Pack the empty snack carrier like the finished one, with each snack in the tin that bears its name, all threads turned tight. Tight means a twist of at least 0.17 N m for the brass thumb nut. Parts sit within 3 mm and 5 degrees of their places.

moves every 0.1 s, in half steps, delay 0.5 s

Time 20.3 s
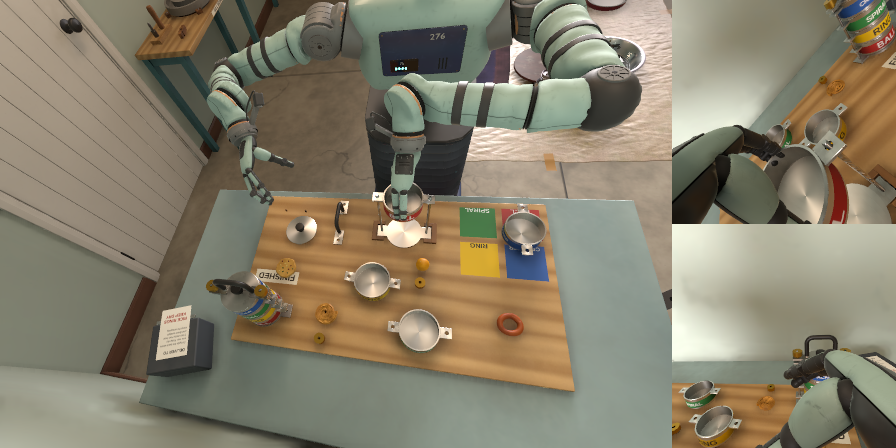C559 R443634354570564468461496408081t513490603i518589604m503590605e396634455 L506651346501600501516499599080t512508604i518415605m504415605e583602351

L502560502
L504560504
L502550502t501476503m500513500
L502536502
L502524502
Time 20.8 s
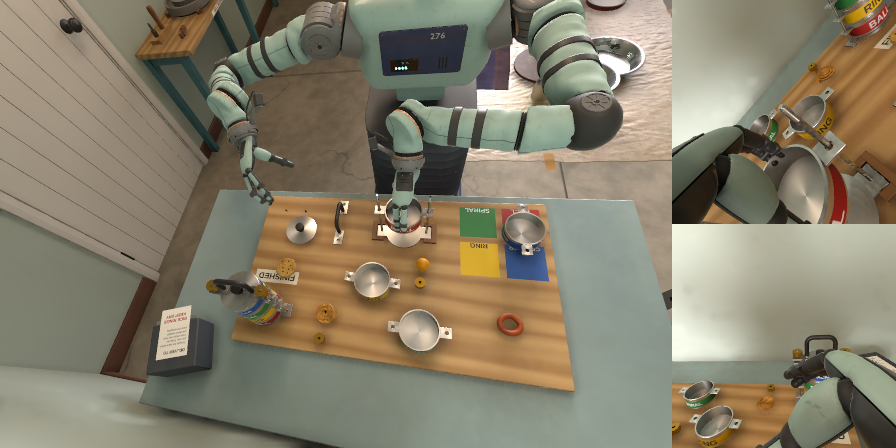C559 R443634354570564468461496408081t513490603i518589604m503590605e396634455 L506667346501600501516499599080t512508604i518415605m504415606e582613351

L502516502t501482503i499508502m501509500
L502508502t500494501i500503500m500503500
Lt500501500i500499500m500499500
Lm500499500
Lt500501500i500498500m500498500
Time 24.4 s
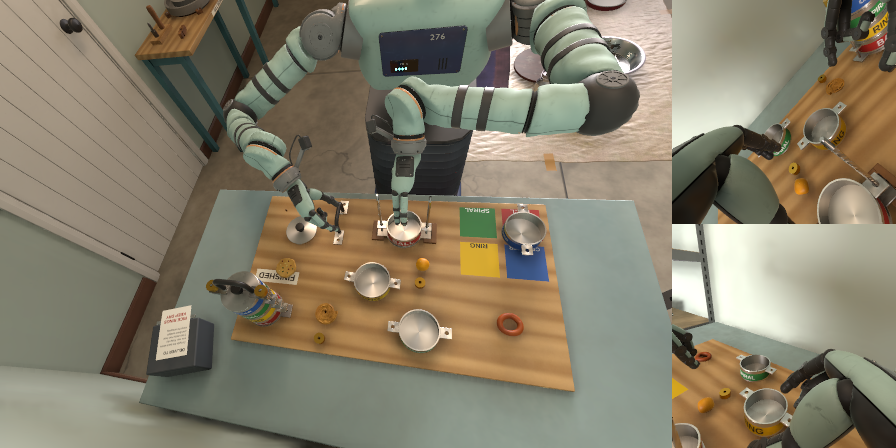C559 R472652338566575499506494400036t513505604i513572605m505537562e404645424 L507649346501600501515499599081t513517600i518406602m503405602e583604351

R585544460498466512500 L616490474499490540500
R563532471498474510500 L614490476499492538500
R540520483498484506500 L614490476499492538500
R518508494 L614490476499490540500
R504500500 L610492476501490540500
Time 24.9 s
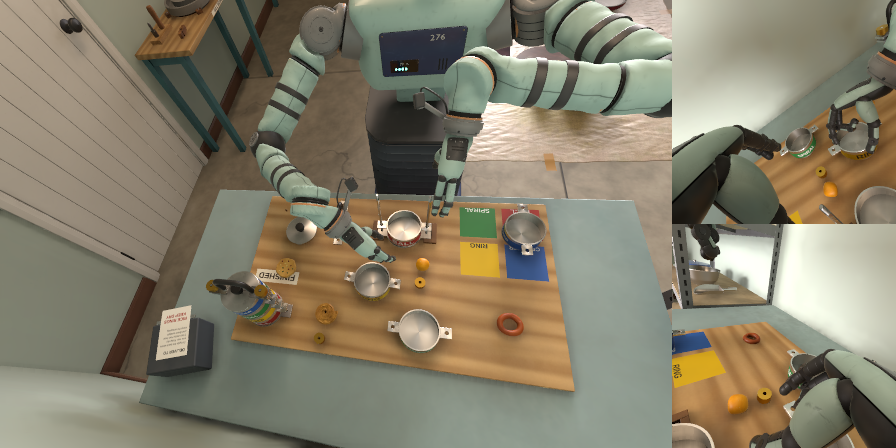C559 R498668324551583521543497410031t513509605i513569605m505536562e425650398 L526637340476597501510502599081t513517600i518405602m503405602e609603355

L602492476501492538500
R496498502500500500500 L588492478501494534500
L566494485498494524500
L544494489498494516500
L520494496
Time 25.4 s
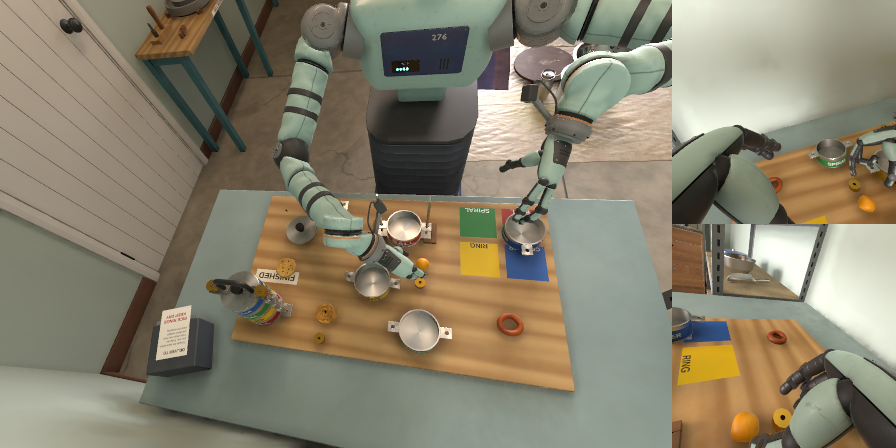C559 R511675318541586529558500418031t513509605i513569605m505536562e442649386 L558635332441581497500504600081t513517600i518405602m503405602e649608384

hold
L500498504500500502500
hold
L498496504
hold
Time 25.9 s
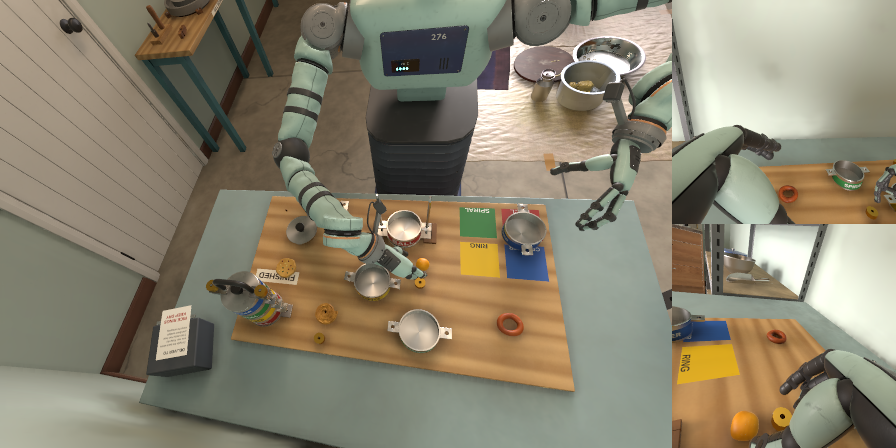C559 R510676318541586529558500418031t513509605i513569605m505536562e442649386 L576633327424565493494504600081t513517600i518405602m503405602e655590407

hold
R498496502 L496496504
R496496500 L494496504
hold
hold
hold
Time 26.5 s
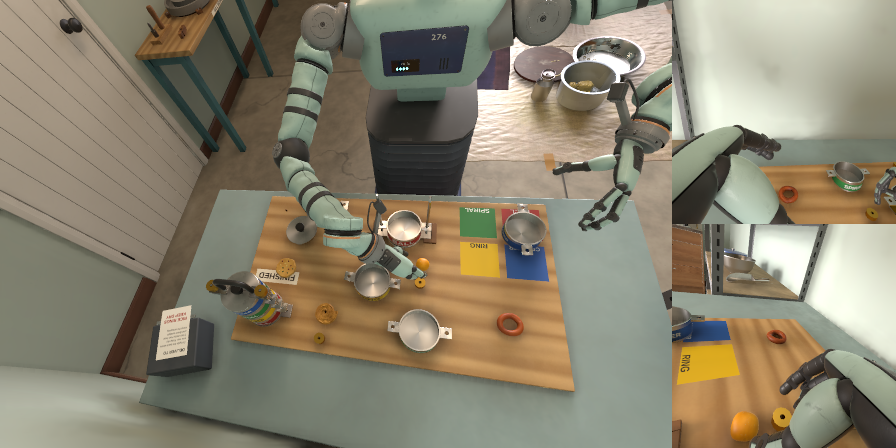C559 R511676318541587529558500418031t513509605i513569605m505536562e442649386 L576633327424564493494504600081t513517600i518405602m503405602e655589408

R506514510
R514530516
R516536516
R516534516
R514532516
R512524512t500502500i500498500
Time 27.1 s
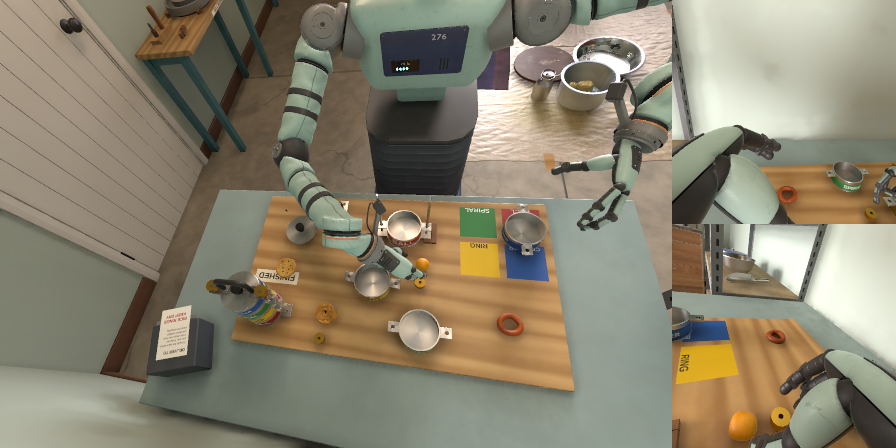C559 R510676317541586529558500418031t513509605i513569605m505536562e442649386 L576633327423564493494504600081t513517600i518405602m503405602e655590408

R506512508t500508500i500492500
R500502504500502500500t500512500i500488500
Rt500511500i500488500
Rt500510500i500494500
Rt500500499
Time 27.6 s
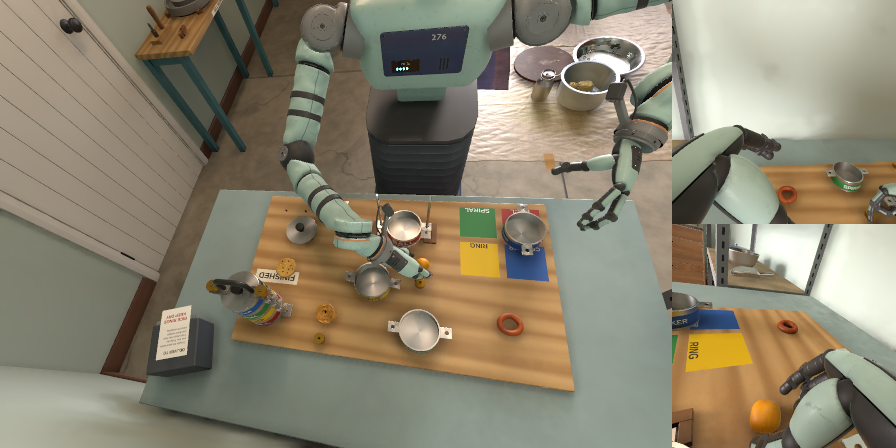C559 R515685321541587529558500418031t513509605i513569605m505536562e444654389 L576633327423564493494503600081t513517600i518405602m503405602e655590408

Rt500504498i501493498m500501499
Rt500505498i501492498m500500497
Rt500508499i501491498
Rm500500497
Ri501493499m500500497
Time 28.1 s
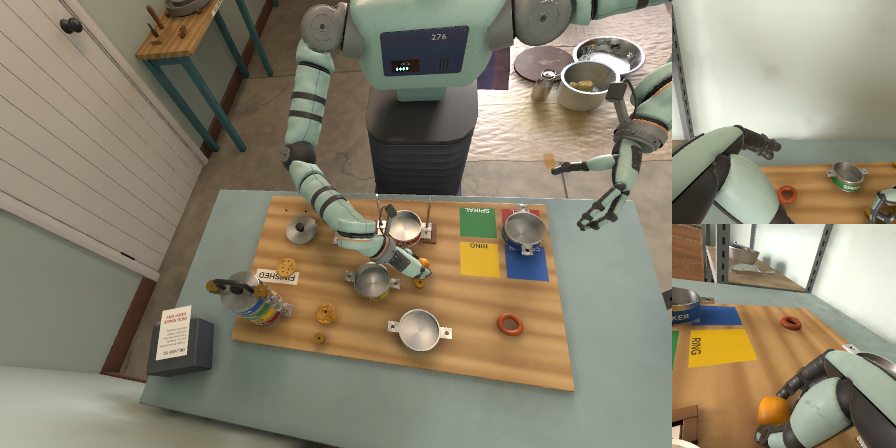C559 R516687321541586529557500418017t513519605i513560606m505536562e445656389 L576633327423564493494504600081t513517600i518405602m503405602e655590408

hold
hold
Rt501508498m500500497
hold
hold
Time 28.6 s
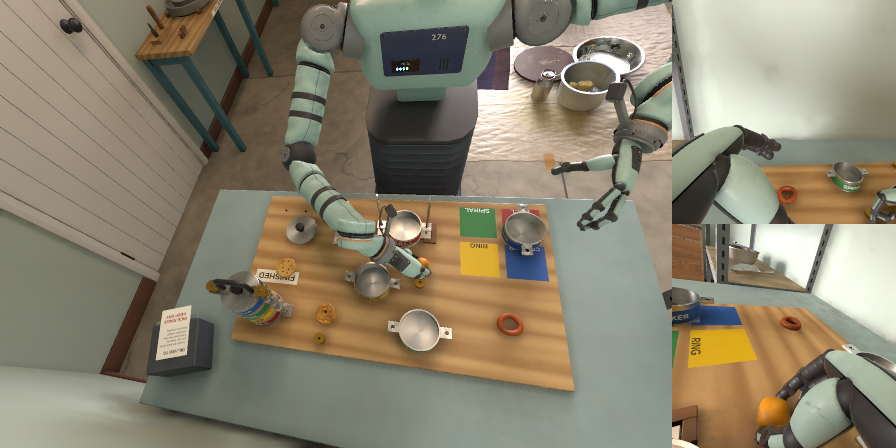C559 R516687321541586529557500418016t513518605i513557605m505536559e445656389 L576633327423564493494503600081t513517600i518405602m503405602e655590408

R498480504
R498460506498500502500
R494444518494502508500
R491430530492506514500
R487416542488512520500
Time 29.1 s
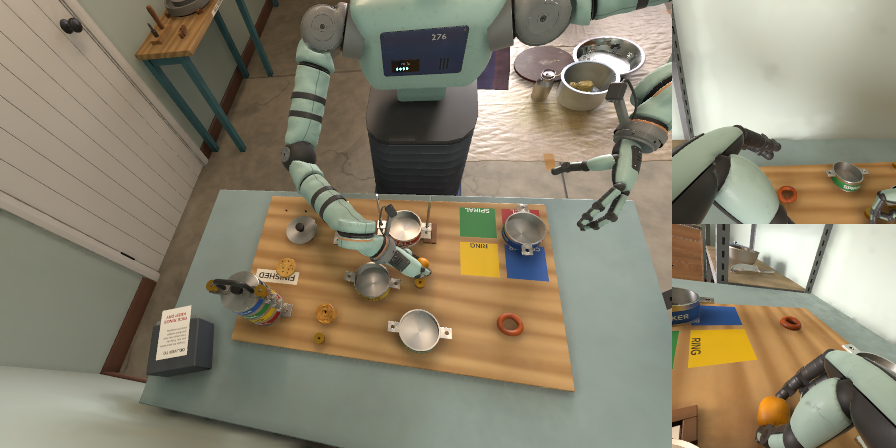C559 R516687321541586529557500418016t513519604i513558606m505536555e445656389 L576633327423564493494503600081t513517600i518405602m503405602e655590408

R485408552487514526500e458448493
R485402558487514528500
R485402556487514528500
R485402556485514528500
R485406554487512526500
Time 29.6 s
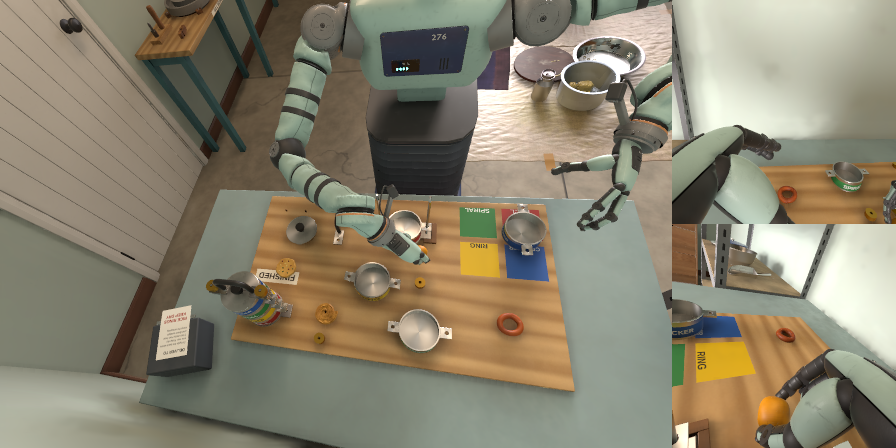C559 R514674326535591523554501416016t513519604i513558606m505536555e439650389 L576633327423564493494503600081t513517600i518405602m503405602e655590408

R487430548488512524500
R489462538490510520500
R492514522
R498560508e502550506
R498580502e502570512
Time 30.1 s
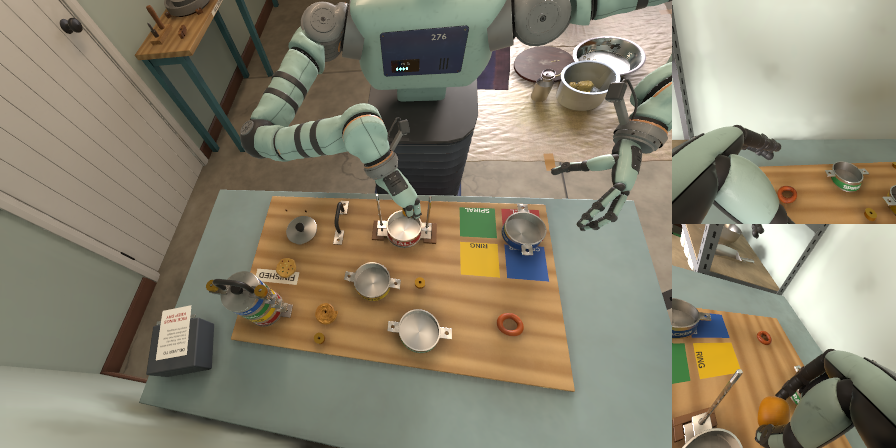C559 R510651339514599507542501409016t513519604i513558606m505536555e429630385 L576633327423564493494503600081t513517600i518405602m503405602e655590408

R498584502e502568516
R498582502e502566520
R498578504
R498562504
R500542502
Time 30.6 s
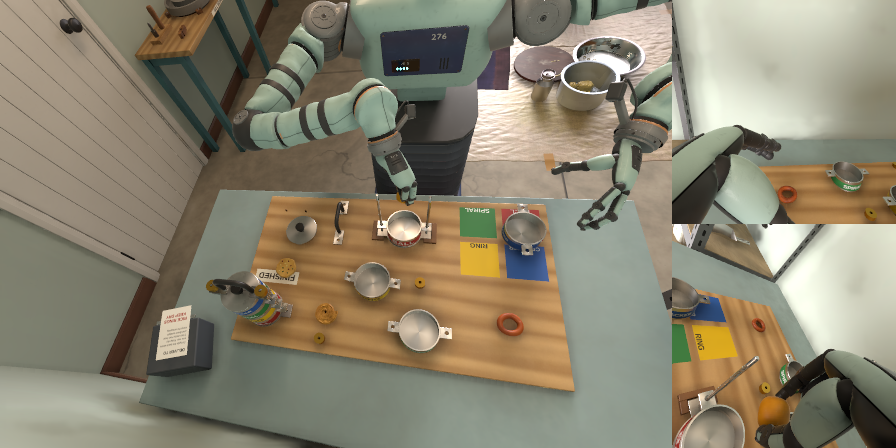C559 R508651346500600500536500407016t513519604i513558606m505536555e428623384 L576633327423564493494503600081t513517600i518405602m503405602e655590408

R500520502
hold
R498498502
hold
hold
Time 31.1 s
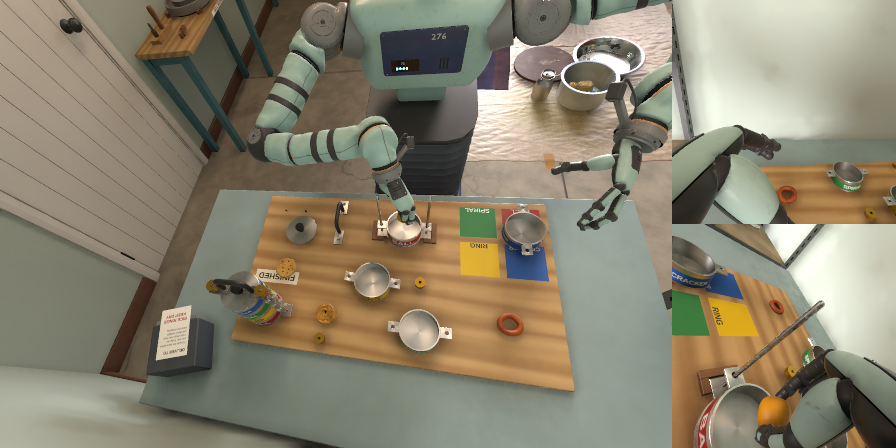C559 R508671346500600500536500407016t513519604i513558606m505536555e428639389 L576633327424564493494504600081t513517600i518405602m503405602e655590408

R496504500
R496514500
R498518500
R498518502t502508499i500492498m500501499
R498516502
R500516502
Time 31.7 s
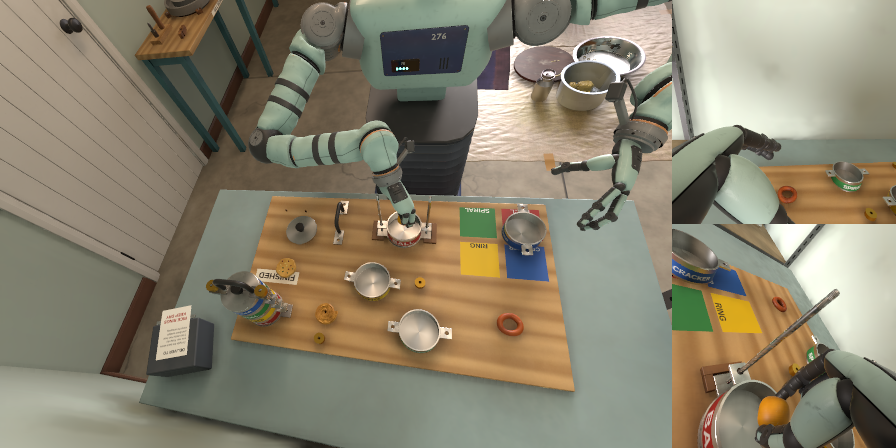C559 R508674346500600500536500407016t513519604i513558606m505536555e428641390 L576633327423564493494504600081t513517600i518405602m503405602e655590408

R500518502
R498518504
R498516502
R498514502t500506499i501495499
R498508502t500502500i500498500
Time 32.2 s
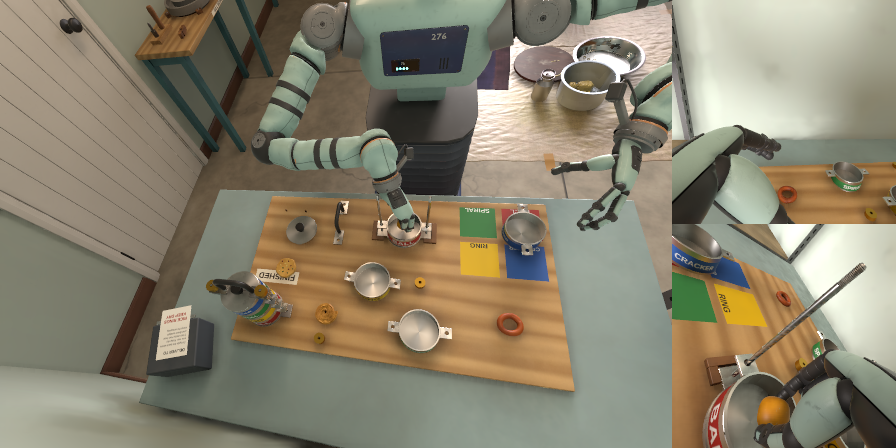C559 R508679346500600500536500407017t514518605i512557605m505537554e428644392 L576633327423564493494504600081t513517600i518405602m503405602e655590408

Rt500499500i500501500
Rt500499500i500501500
Rt500498500i500502500
Rt500498500i500502500
Rt500494500i500507500m500500501
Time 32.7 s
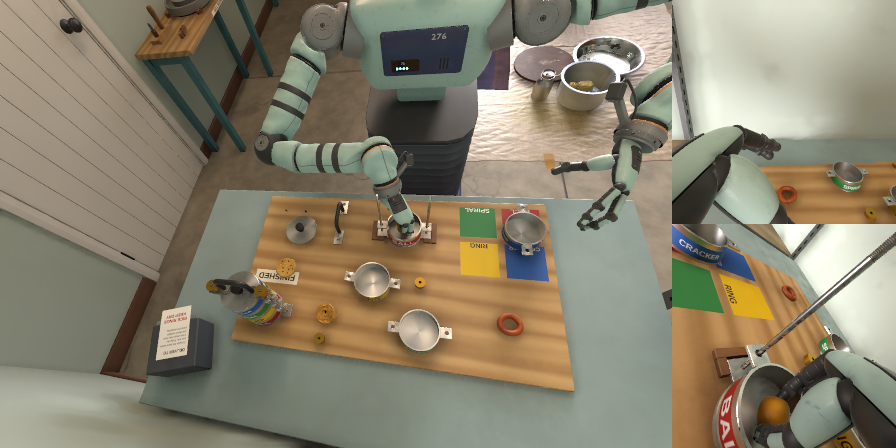C559 R507685346500600500536500407017t514518605i512558605m505537554e429648393 L576633327423564493494504600081t513517600i518405602m503405602e655590408

Rt499495500m500499505
Rt499498500m500499506
Rm500499506
Rm500500504
hold
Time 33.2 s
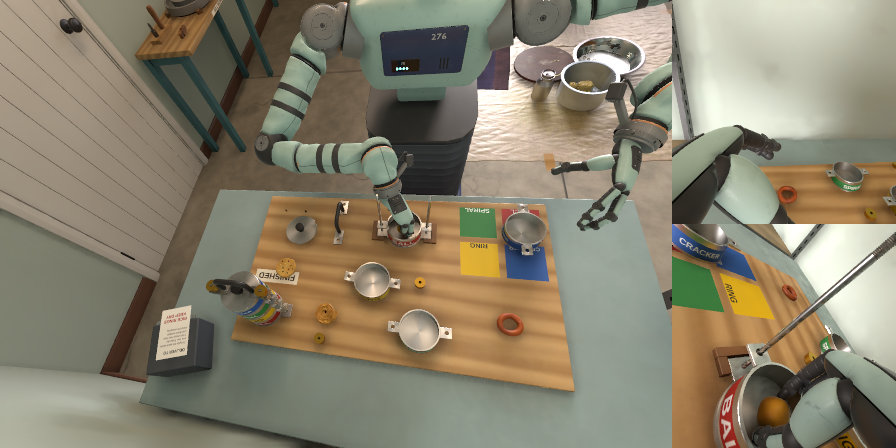C559 R507685346500600500536500407021t514515605i512560606m505537554e429648393 L576633327423564493494503600081t513517600i518405602m503405602e655590408

hold
Rm500500501
hold
hold
R500476502
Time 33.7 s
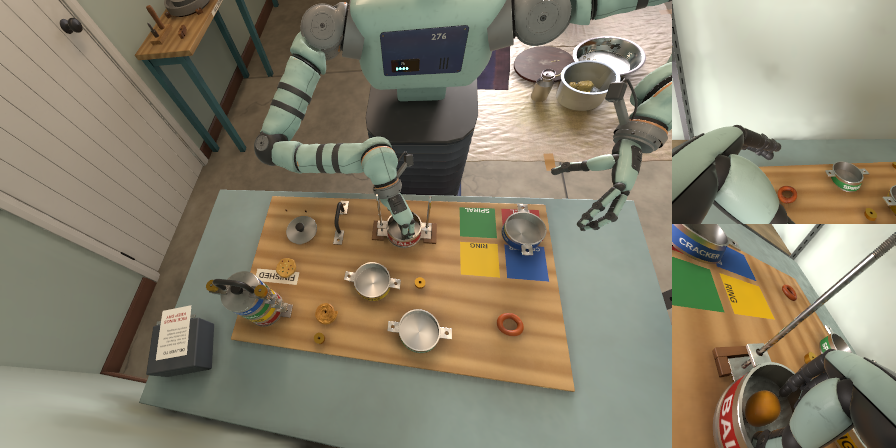C559 R507685346500600500536500407026t513512605i512566606m505536561e429648393 L576633327423564493494504600081t513517600i518405602m503405602e655590408

R500452502
R500426502
R498406502
R498396502
R500392504
R500390504
R496398498500502502500
R486438482500510502500
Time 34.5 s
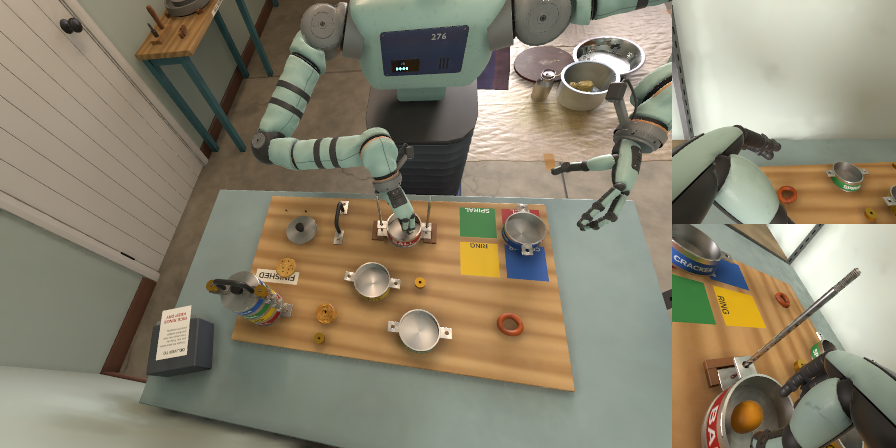C559 R508675346500600500536500407026t513513605i512566606m505536562e428643390 L576633327423564493494504600081t513517600i518405602m503405602e655590408

R475482462500520500500
R461526441500530500500
R453558427500538500500e502542506
R448570423498540500500e508550504
R448572423498540500500
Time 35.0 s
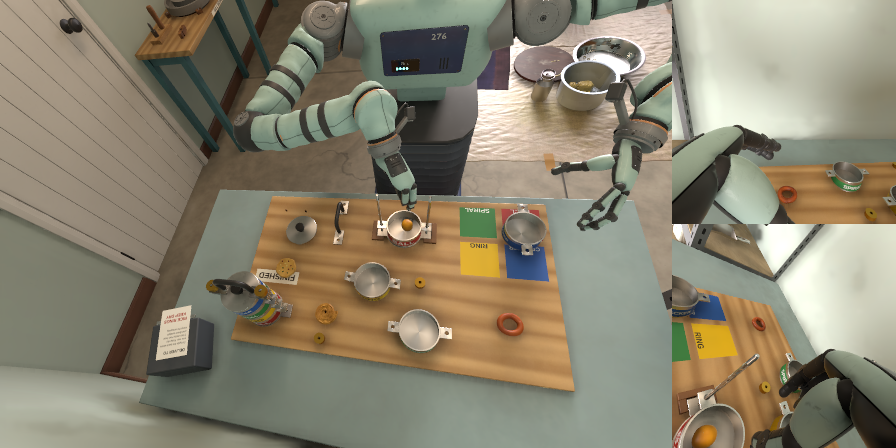C559 R508647346500600500535500406026t513513605i512566606m505536562e428621383 L576633327423564493494504600081t513517600i518405602m503405602e655590408

R453568429498538500500
R457560437496536502500
R467546453498526502500
R477530468498518500500
R488514486
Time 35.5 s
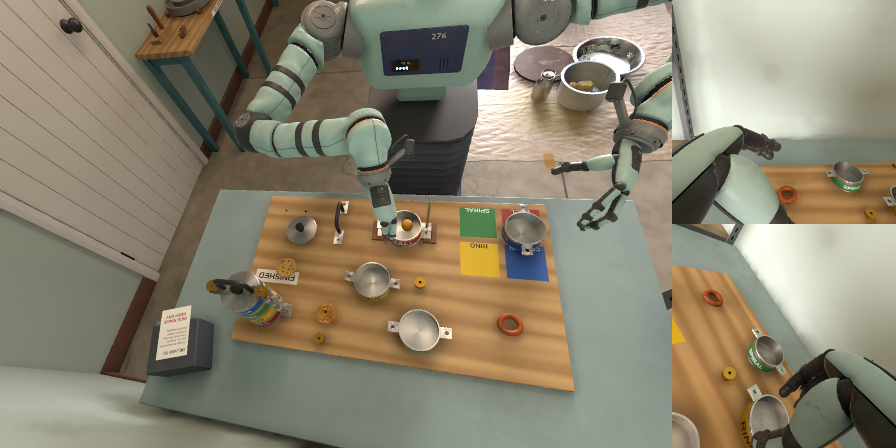C559 R497655329500600501507501400026t513513605i512566606m505536562e429625384 L576633327424564493494504600081t513517600i518405602m503405602e655590408

hold
hold
hold
Rt499499500i501502500m500500501
Rt499489500i501514498m499504510
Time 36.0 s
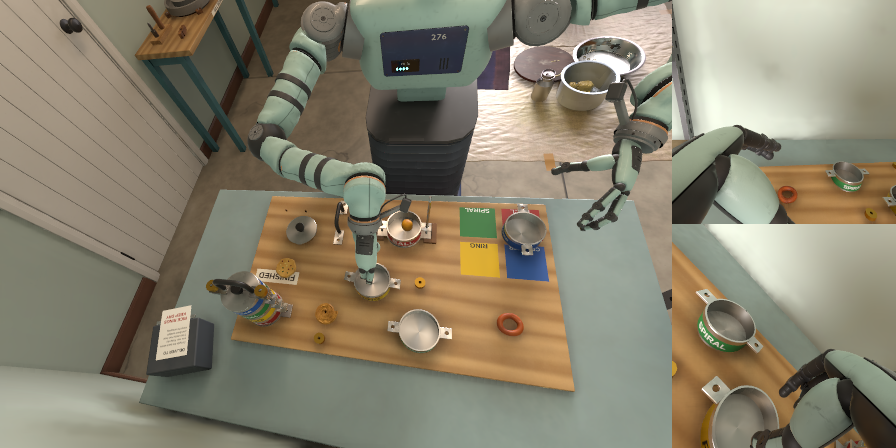C559 R487669313500600501478501402026t513513605i512566606m505536562e433632383 L576633327423564493494503600081t513517600i518405602m503405602e655590408

Rt498473497i503527494m498523530
Rt500463489i504534489m498555533
Rt499469486i504530487m499567518
Rt501480486i503519489m500551501
hold
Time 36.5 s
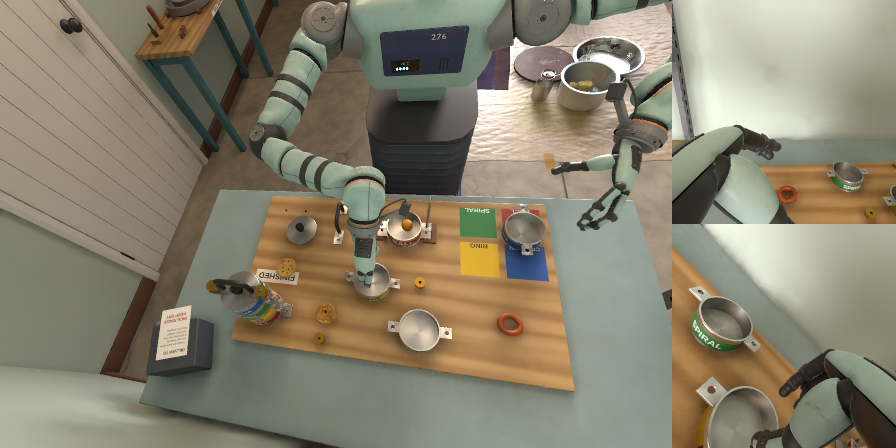C559 R486670312500600500478500403027t513512605i513567606m505536563e433633383 L576633327423564493494503600081t513517600i518405602m503405602e655590408

Rm500511495
hold
R498504502t500504504i500494505m500495505
R498518502t500510508i500488509m500488509
R498526502t500511509i500488509m500488509
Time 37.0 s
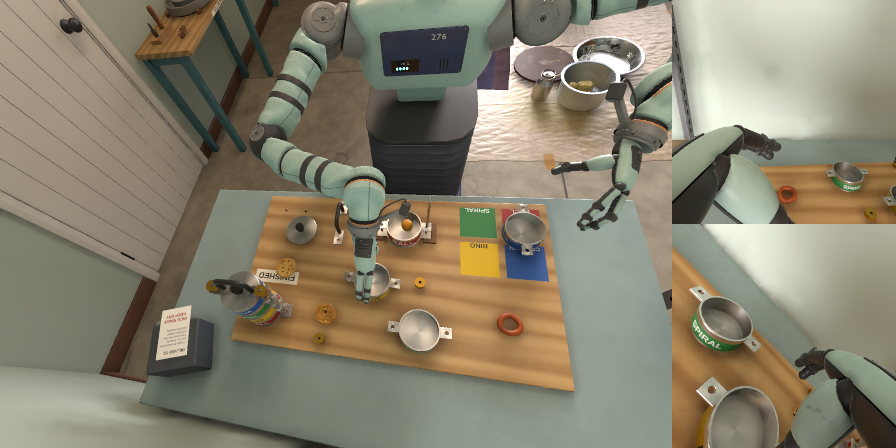C559 R486670312500600500478500403081t512471592i517608592m503603595e433633383 L576633327423564493494504600081t513517600i518405602m503405602e655590408

R498530502t500509506i500494504m500495503
R498530502i500495503m500496502
R498528502t500504502
R498528502t500498499
R498528502t500495497m500499501
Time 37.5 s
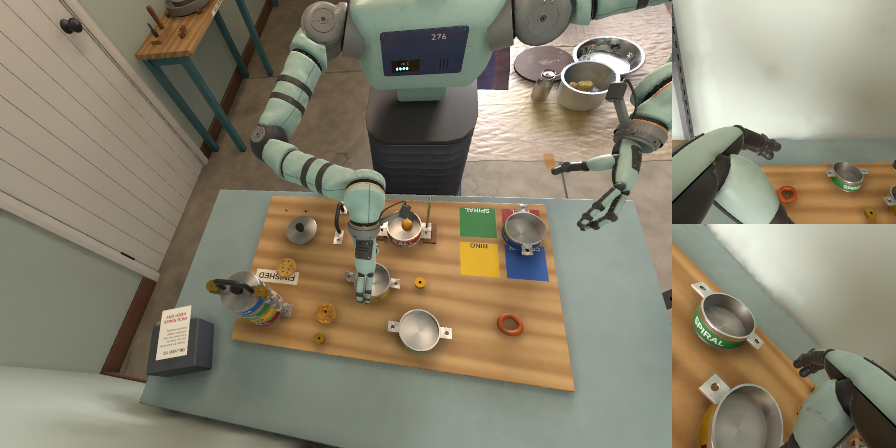C559 R486673312500600500478500403081t513475594i517602596m503602598e434634383 L576633327423564493494504600081t513517600i518405602m503405602e655590408

R498520502t500499500i500494504m500494504
Rt500509505i500490505m500489504
Rt500511506i500488504m500488503
Rt500509504i500488502m500488501
Rt500510503i500496501m500495500
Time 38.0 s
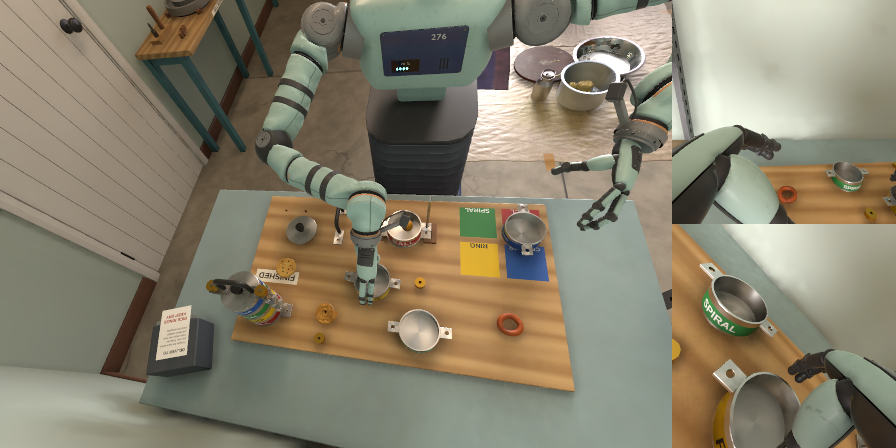C559 R486682312500600500478500403081t513482599i517595600m503596601e434638385 L576633327423564493494504600081t513517600i518405602m503405602e655590408

Rt500504501m500501500
Rt500512503i500494501m500499500
Rt500517504i500487502m500494500
Rt500521504i500484502m500492500
R500498504t500520504i499486502
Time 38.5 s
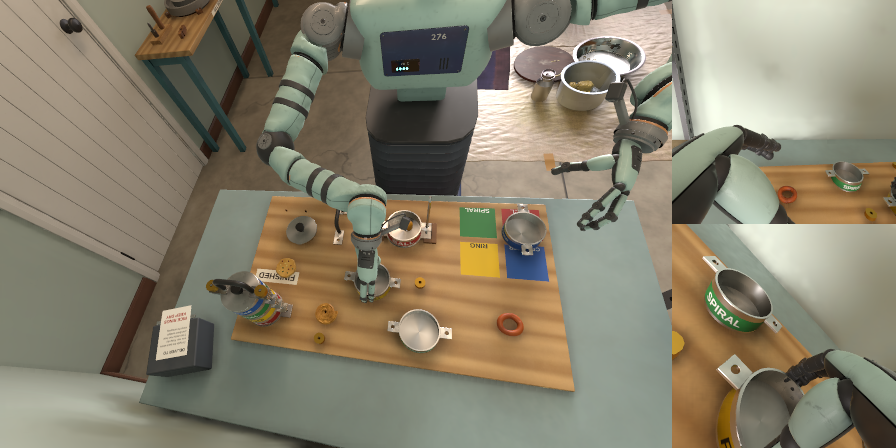C559 R486684312500600500478500403081t513487602i517583605m503583605e435640385 L576633327423564493494504600081t513517600i518405602m503405602e655590408

R500500502t500523504i499483501m500490500
R498502502
Rt501523504
R498504504
hold
R498506502
hold
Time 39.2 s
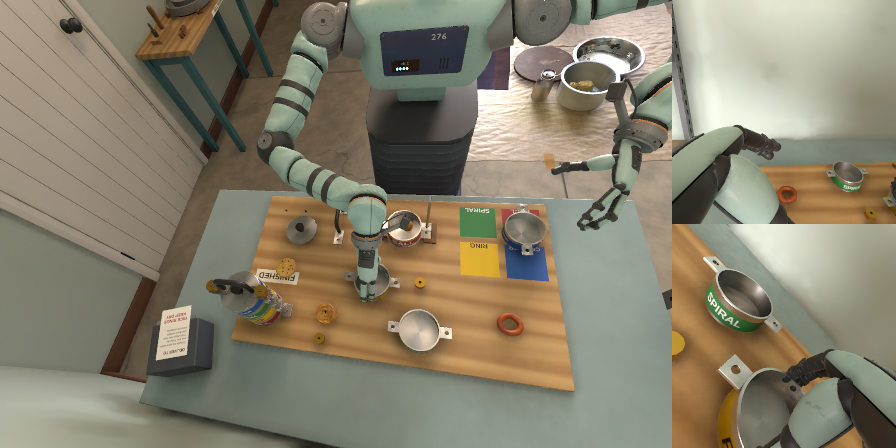C559 R486684312500600500478500403081t512490603i518583605m503584605e435640385 L576633327423564493494504600081t513517600i518405602m503405602e655590408

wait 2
R498488504
R498468504
R504448510
R510432520
R515416530500498500500
R519404536e494450488
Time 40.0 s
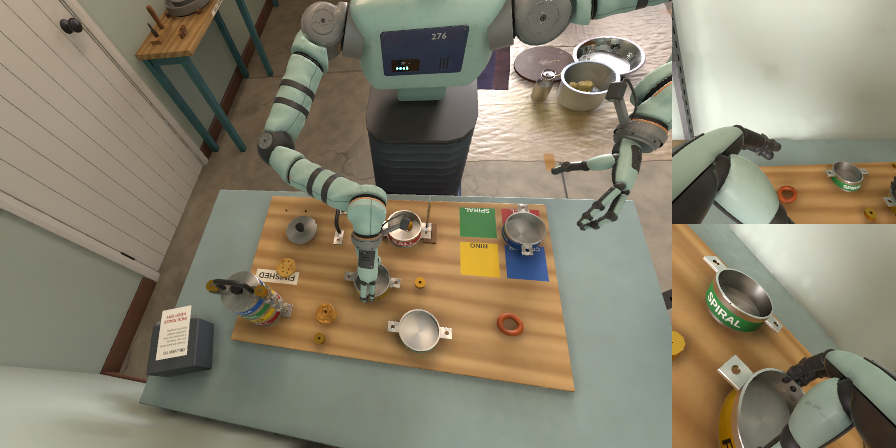C559 R486684312500600500478500403081t512489603i518582605m503583605e435640385 L576633327423564493494504600081t513517600i518405602m503405602e655590408

R523398538500498500500e498440486
R523398540500498500500
R525402544500496500500
R527408547
R531420555502498500500
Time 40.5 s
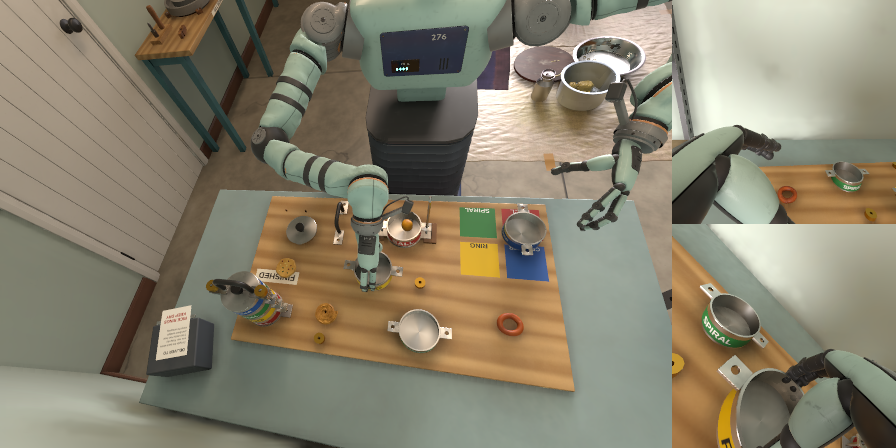C559 R489670316500600500478500402081t513489603i518582605m503583605e433634384 L576633327423564493494504600081t513517600i518405602m503405602e655590408

R537438563502496500500
R545460573502496500500
R548482579502496500500
R533516559
R517544534e512528492
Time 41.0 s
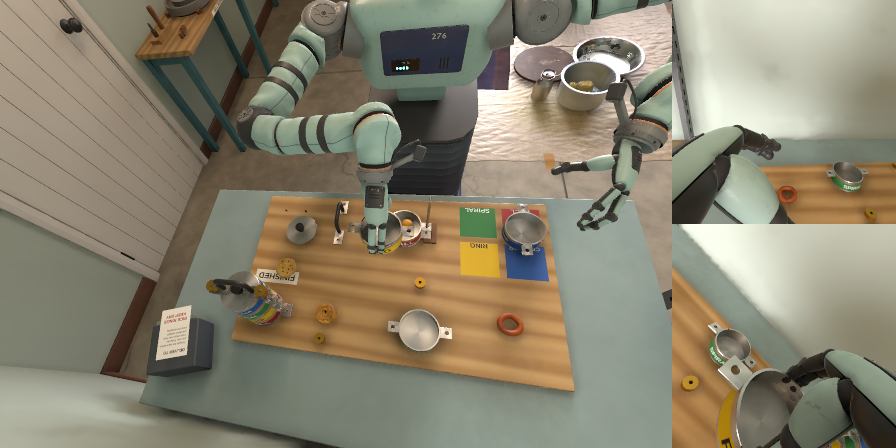C559 R496644327500600499481499402081t513489603i518582605m503583605e433617380 L576633327423564493494503600081t513517600i518405602m503405602e655590408

R506548516
R500540504
R498520502500498500500
hold
Rt501522504i499484501m501490500
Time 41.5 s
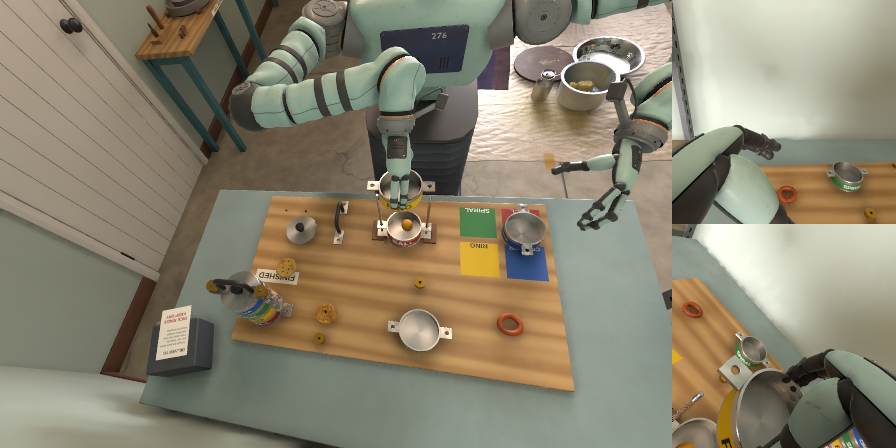C559 R507636343499600499484499401081t513489603i518582605m503583605e437603378 L576633327423564493494504600081t513517600i518405602m503405602e655590408

hold
hold
R498498500502502500500
R498500500502504500500
R500504502
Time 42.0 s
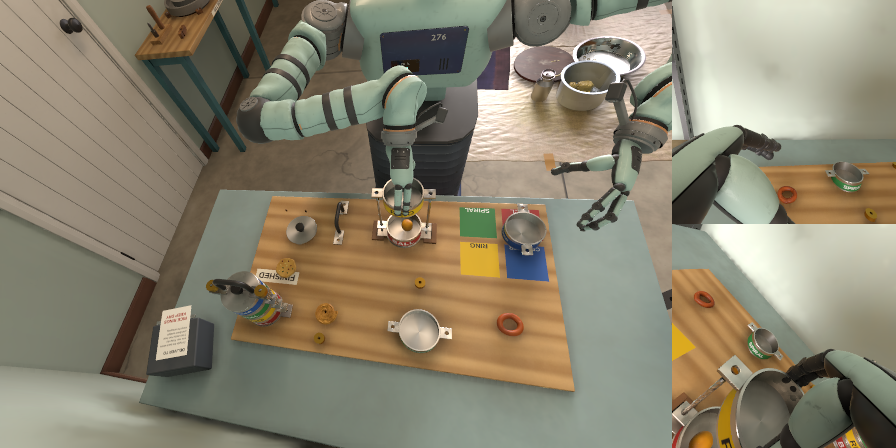C559 R508646346499600500485500401081t513489603i518582605m503583605e438610377 L576633327423564493494504600081t513517600i518405602m503405602e655590408

R500506502
R498508502
R498510502
R498510502
R498508502
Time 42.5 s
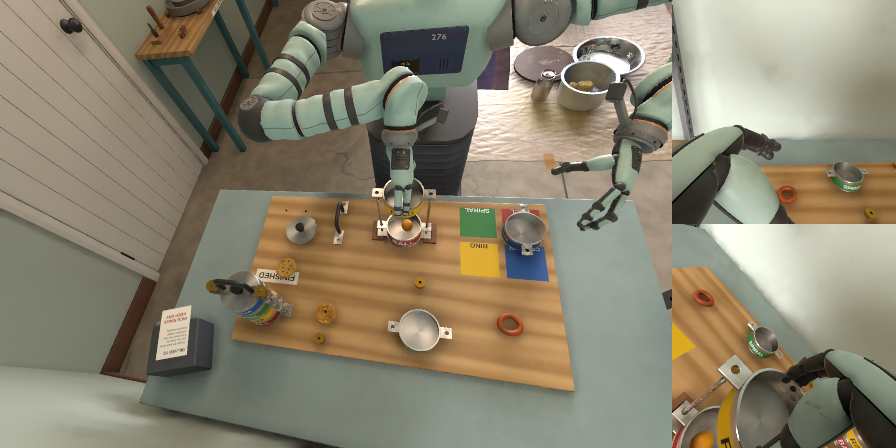C559 R508647346499600501483501401081t513489603i518582605m503583605e438610377 L576633327423564493494503600081t513517600i518405602m503405602e655590408

R498504504
hold
hold
hold
R498510502
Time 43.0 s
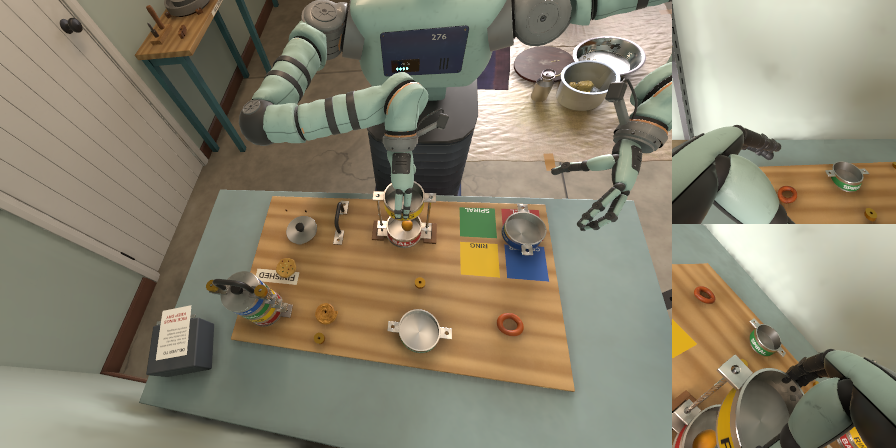C559 R508650345499600501483501401081t513489603i518582605m503583605e438612377 L576633327423564493494503600081t513517600i518405602m503405602e655590408

R498528502t499521504m501490500
R498544502
R500554502e502554506
R500558502e502558508
R498556502e502550510
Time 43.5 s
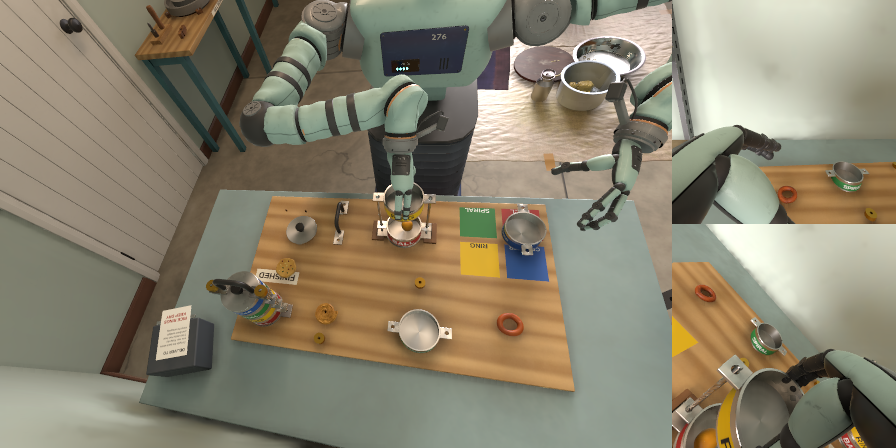C559 R508651346499600501483501401081t513489603i518582605m503583605e438613377 L576633327423564493494504600081t513517600i518405602m503405602e655590408

R498546504e500540508
R500534504e502530506
R498522502e502522506
R498514502t501516503i499488501m501493500
Rt500505502i499496501m500498501
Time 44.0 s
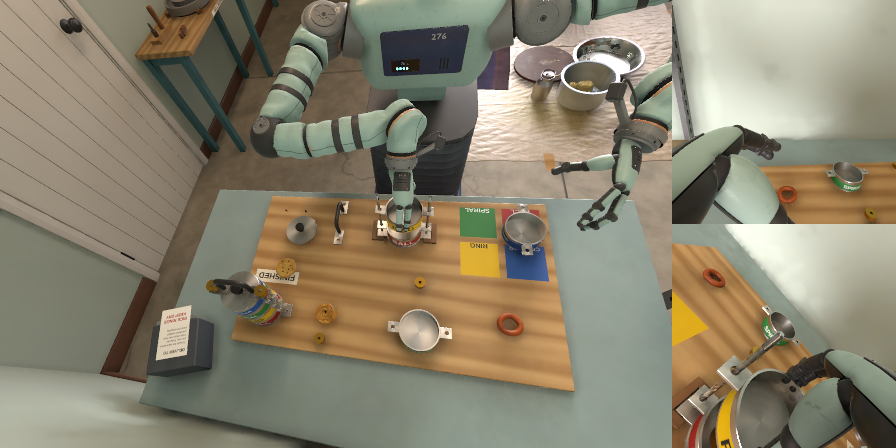C559 R508664345499600501483501401081t512489603i518582605m504582605e438624378 L576633327424564493494504600081t513517600i518405602m503405602e655590408

R498500502500502500500t500499500i500501500m500501500
Rt500499499i500501500m500501500
Rt500498499i500502500m500502500
Rt500498499i500502500m500502500
Rt500495497i500506499m500507499
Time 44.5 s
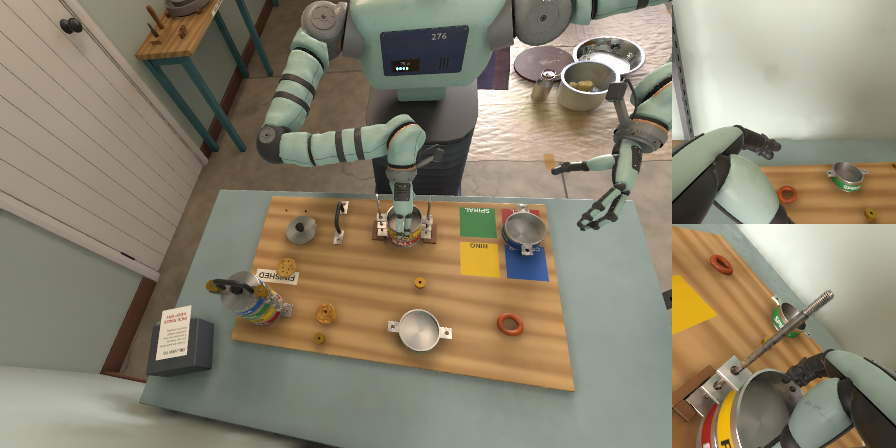C559 R508674345499600501483501401081t512488603i518582605m504582605e438632380 L576633327423564493494504600081t513517600i518405602m503405602e655590408

Rt498493496i500511496m500511497
Rt499495497i500509496m500509497
Rt501501500i500505497
Rt501504502
Rt501504502
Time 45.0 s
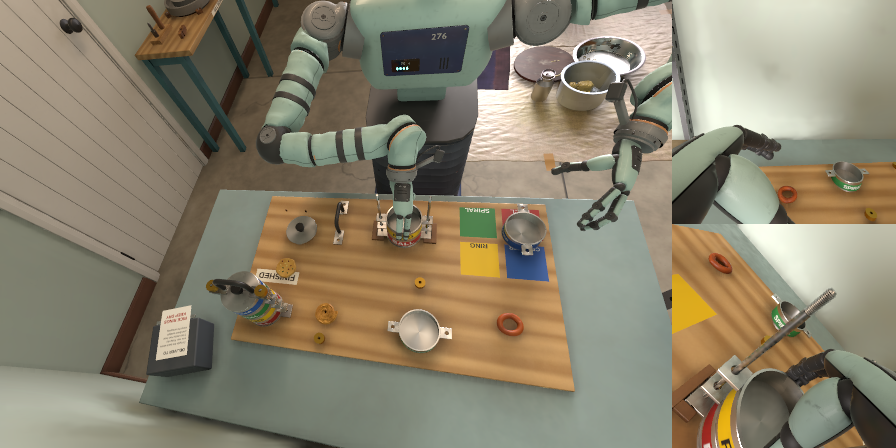C559 R508674345499600501482501402081t512484601i518585605m503585605e439632380 L576633327423564493494503600081t513517600i518405602m503405602e655590408

hold
Li500500499
Lt500499501i499501500m500506501
Lt500498502i498502501m500526498
Lt500495503i496503501m501551480
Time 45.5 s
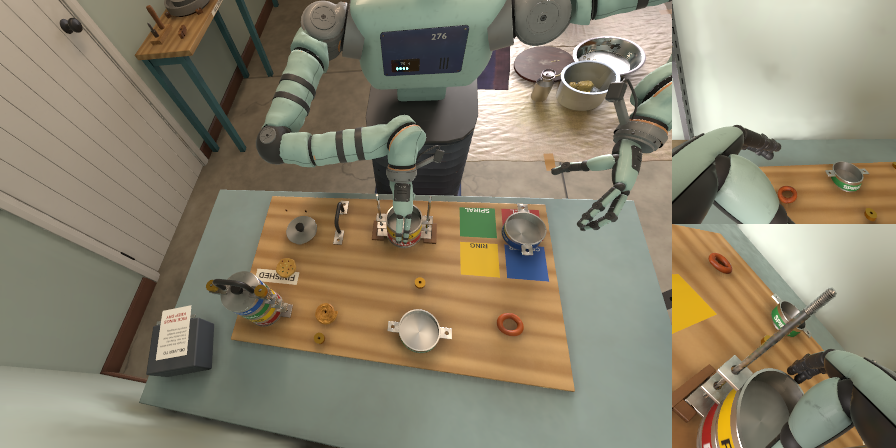C559 R508674345499600501482501402081t512482600i518595601m503595602e439632380 L576633327423564493494504600081t513517600i518405602m503405602e655590408

Lt500494503i496503501m502549468
Lm502530464
Lm501511477
hold
Lm500501496
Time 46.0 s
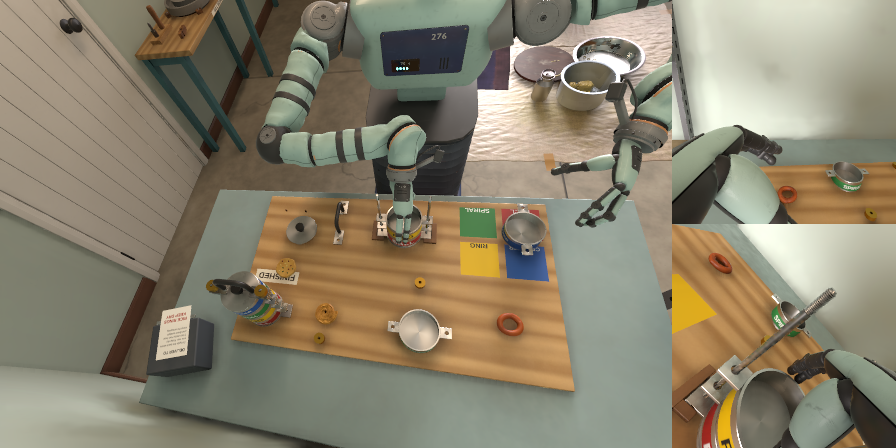C559 R508674345499600501482501402081t513483600i518595601m503595602e439632380 L576633327423564493494503600081t513516601i516409603m503421602e655590408

R498494504 L498498502500500498500t500493501i500503501
R498476504 L492508492500502492500t500491501i500508501
R500456502 L486520478500504486500t500492501i500511501
R500430500 L481534460500504476500t500494500i500506500
R498410500 L475548448499506468500t500498500i500501500e482596418
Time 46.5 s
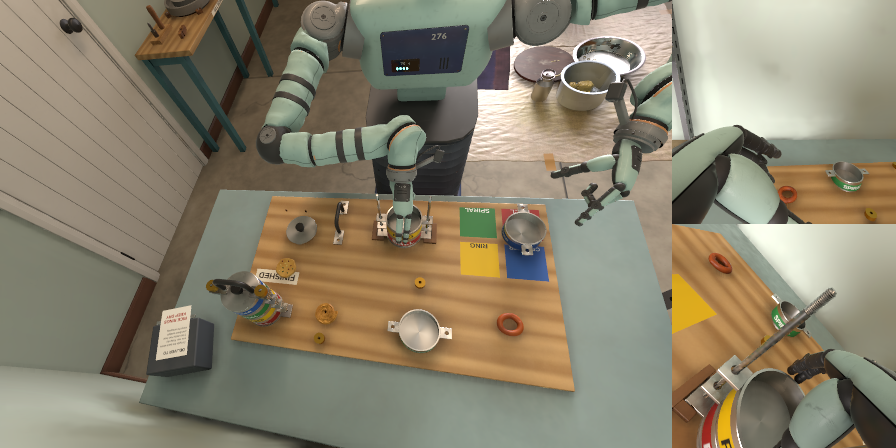C559 R508674345499600501482501402081t513483600i518595601m503595602e439632380 L576633327423564493494504600061t513511603i513411604m505463564e655590408

R498400502 L469558439499508462500t500492501i500506501m500500499e462586407
R494398502 L465562433499510456500t500498500i500502500m500501500
R478408504500500494500 L463564431499510454500
R456428507496502486500 L463566433499508456500m500500501
R422454508491506474500e411524552 L463564433497508456500
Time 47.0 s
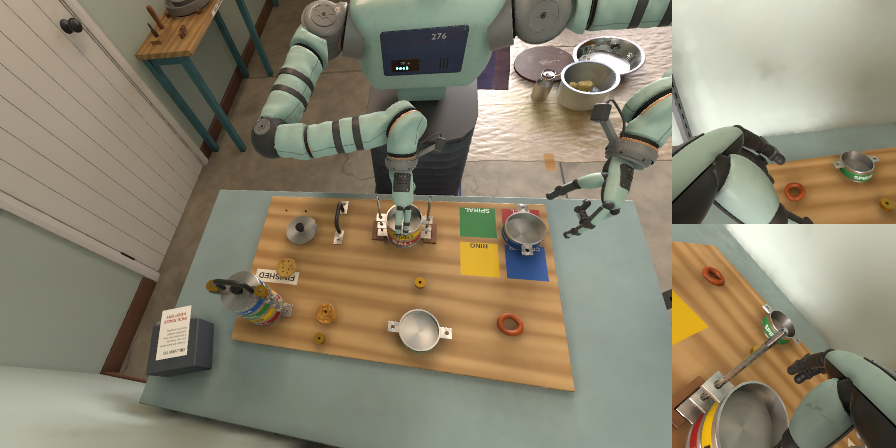C559 R508662345499600501482501402081t513483600i518595601m503595602e439625379 L573640320433574495498504600045t513500604i513421605m505463562e656602399

R392478510489508464500e380562586 L463564433497510456500t500501500
R376490510487510460500e378570614 L465560437497508460500
R376490510487510462500e391560634 L471550447497506464500
R380490512487508462500e409546648 L483536462497504474500
R380490512487510462500e427534655 L492522476498504484500
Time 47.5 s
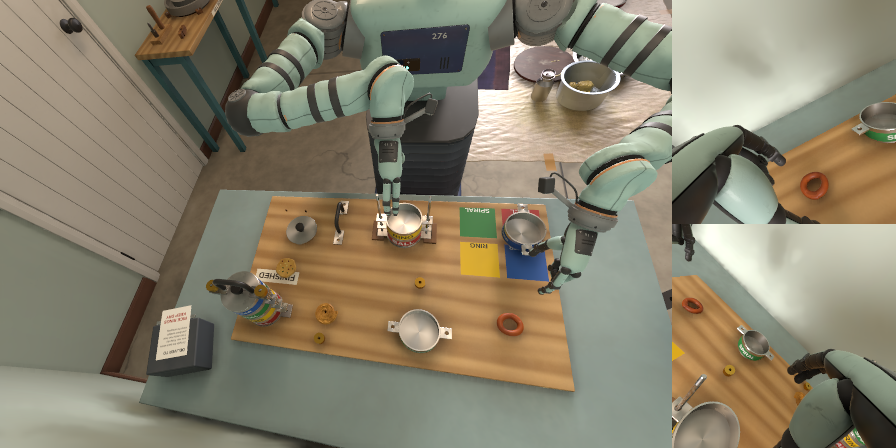C559 R502639346507600498481500402081t513483600i518595601m503595602e432607380 L565659301467594500509503600042t513498605i513423605m505464563e640621375

R382492510487510462500e449528653 L498510488498502490500
R384492508487510462500e473532635
R390494508487510464500e490544610 L502498502
R400496506489508466500e504554580
R424496505491508474500
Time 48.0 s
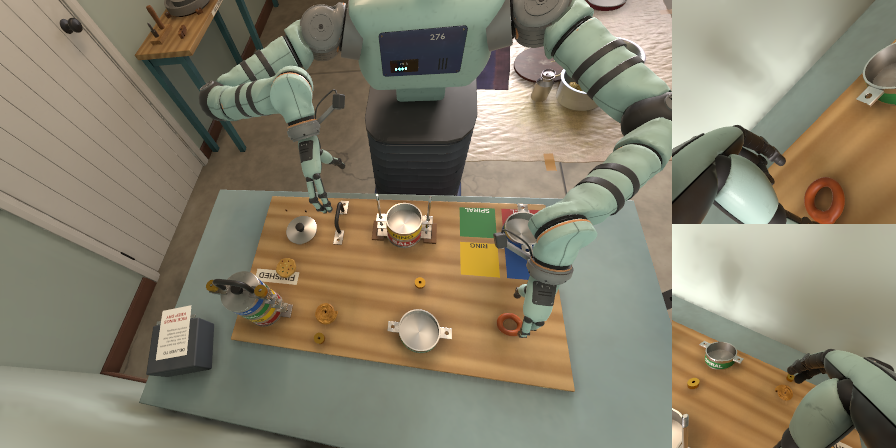C559 R470636348542589485472497404081t513483600i518595601m503595602e402622414 L557674287498600501516500599043t513499605i513423605m505463563e619628361

R450498505494506484500
R476500502
R494500502500502498500
hold
hold
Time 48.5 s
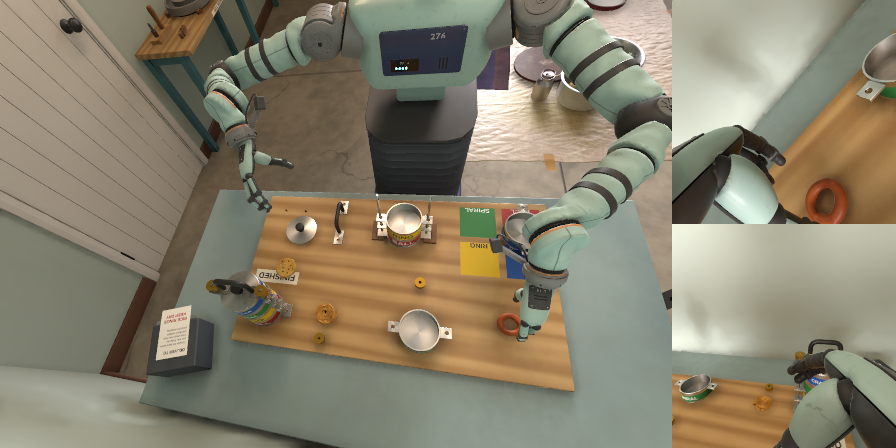C559 R441633350567568471464496407081t513483600i518595601m503595602e396632448 L557675286501600500517500599043t513499605i513423605m505463563e616628359

hold
hold
R504498502 L504498500
R506496502
hold
hold
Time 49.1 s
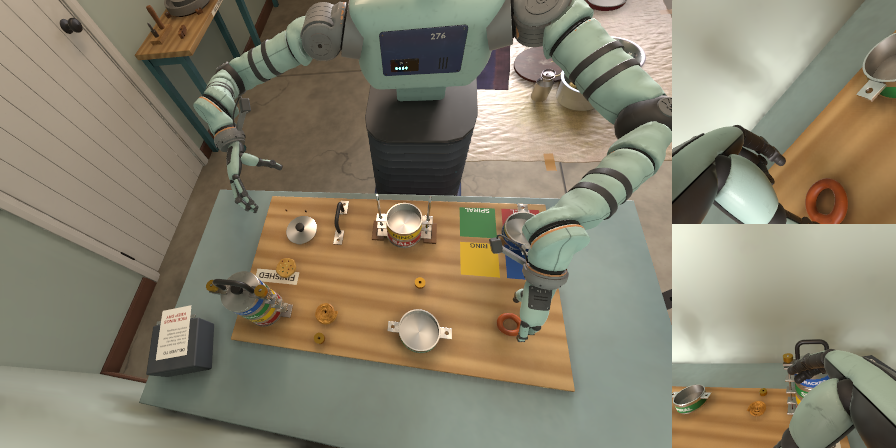C559 R436633350570564468461496408081t513483600i518595601m503595602e397636452 L557675286501600500517500599043t513499605i513423605m505463563e616628359

R502498502
hold
L502508502
L502526502500500502500
L500538502
L500542502
L500540504
